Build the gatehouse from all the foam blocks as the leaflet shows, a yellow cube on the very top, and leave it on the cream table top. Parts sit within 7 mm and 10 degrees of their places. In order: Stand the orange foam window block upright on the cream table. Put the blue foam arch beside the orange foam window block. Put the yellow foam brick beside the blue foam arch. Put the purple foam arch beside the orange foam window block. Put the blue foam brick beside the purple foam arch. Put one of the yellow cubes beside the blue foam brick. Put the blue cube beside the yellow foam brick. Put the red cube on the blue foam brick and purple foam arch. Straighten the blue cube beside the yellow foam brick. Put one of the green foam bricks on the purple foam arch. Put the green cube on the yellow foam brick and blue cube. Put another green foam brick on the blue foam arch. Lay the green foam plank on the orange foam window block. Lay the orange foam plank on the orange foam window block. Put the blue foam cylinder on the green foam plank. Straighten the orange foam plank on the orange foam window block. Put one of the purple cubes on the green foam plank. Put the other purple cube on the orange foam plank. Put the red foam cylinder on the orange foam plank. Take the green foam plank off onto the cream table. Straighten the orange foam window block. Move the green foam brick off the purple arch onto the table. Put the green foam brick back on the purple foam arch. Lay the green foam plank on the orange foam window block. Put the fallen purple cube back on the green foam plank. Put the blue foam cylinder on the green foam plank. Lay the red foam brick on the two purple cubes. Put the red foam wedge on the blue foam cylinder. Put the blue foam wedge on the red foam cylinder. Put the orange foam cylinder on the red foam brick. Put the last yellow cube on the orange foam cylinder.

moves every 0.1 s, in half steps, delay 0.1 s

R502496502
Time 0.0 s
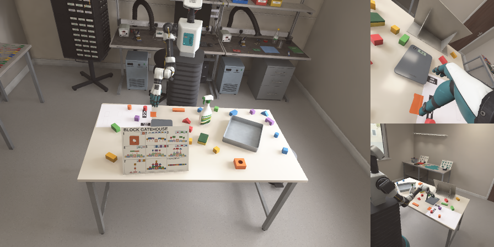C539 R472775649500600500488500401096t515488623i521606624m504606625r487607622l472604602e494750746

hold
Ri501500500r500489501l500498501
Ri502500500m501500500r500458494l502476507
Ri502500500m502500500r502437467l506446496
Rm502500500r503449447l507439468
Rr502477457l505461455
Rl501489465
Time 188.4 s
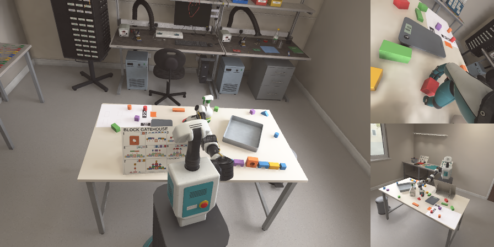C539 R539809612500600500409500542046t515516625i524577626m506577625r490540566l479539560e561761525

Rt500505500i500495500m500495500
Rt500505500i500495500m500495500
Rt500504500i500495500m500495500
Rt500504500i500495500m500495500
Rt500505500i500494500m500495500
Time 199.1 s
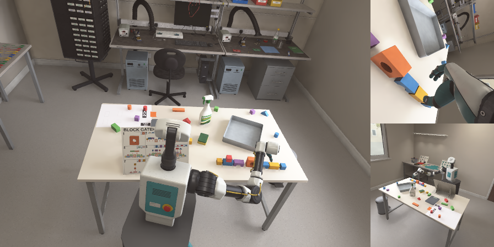C539 R676788529548588500500500600051t515514625i524580626m506580626r490541566l479539559e611771444

R611506497501500476500
R602518497501498476500
R578532498499498478500
R548540498500500482500
R520536499500500488500
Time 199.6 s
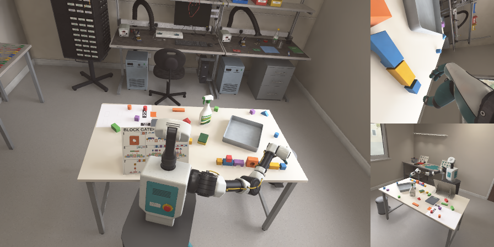C539 R699795529563578500499501600051t515514625i524580626m506580626r490541566l479539559e610767455

R504520499
R498504498
hold
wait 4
R494494499
hold
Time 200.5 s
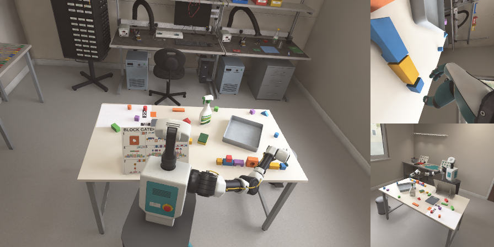C539 R699796529564577500499500600051t515514625i524580626m506580626r490541566l479539559e609768455

hold
hold
R502518498500498500500
R508540497
R508554497502496500500
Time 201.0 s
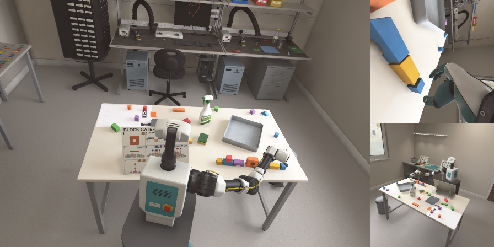C539 R700802529564577501498501600051t515514625i524580626m506580626r490541566l479539559e609768456

R504548497502498498500
R499536496
R496526499
R496512499500500500500
hold
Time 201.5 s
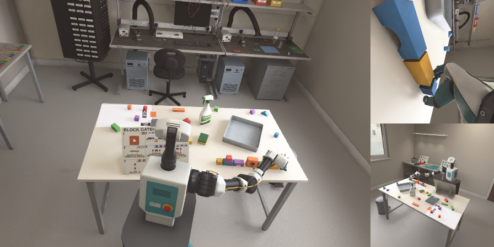C539 R701809529565576502497500600051t515514625i524580626m506580626r490541566l479539559e607769458

hold
hold
R493496495
R489496495
R489496495
R489496495
